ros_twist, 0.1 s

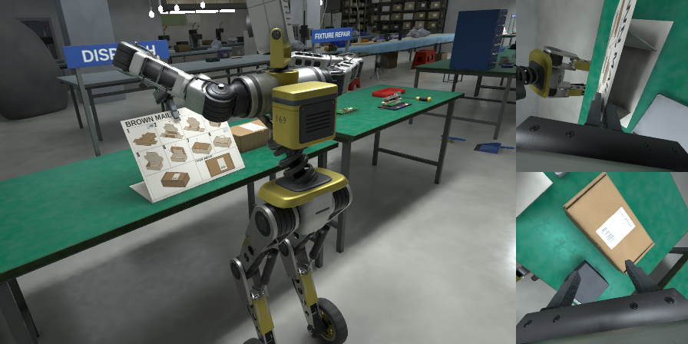R 444 -257 221, 34 5 -94, 87 -38 30, 80. L 417 220 245, -48 -7 -88, 87 13 -48, 5. Base. Camera -812 664 552, 77 -50 -40, -56 -82 -4

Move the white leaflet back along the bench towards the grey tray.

right_twist: {linear: {x: 0.000, y: 0.000, z: 0.000}, angular: {x: 0.00, y: 0.00, z: 0.00}}
right_gripper: {position: 0.080}
left_twist: {linear: {x: 0.000, y: 0.000, z: 0.000}, angular: {x: 0.00, y: 0.00, z: 0.00}}
left_gripper: {position: 0.037}
cmd_vel: {linear: {x: 0.000, y: 0.000}, angular: {z: 0.00}}
